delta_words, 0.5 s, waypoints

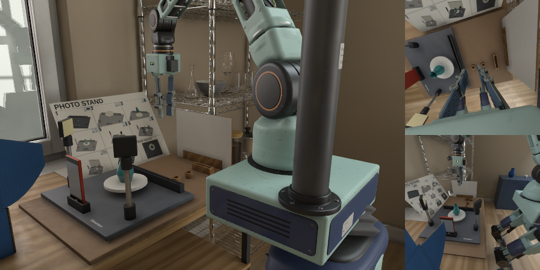R -126 198 1052, -1 100 0, 66 0 75, 30. Base. Camera 1189, 0 26 97, 100 1 0

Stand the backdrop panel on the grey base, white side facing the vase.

R right 121 up 4 away 146 tipaway 0
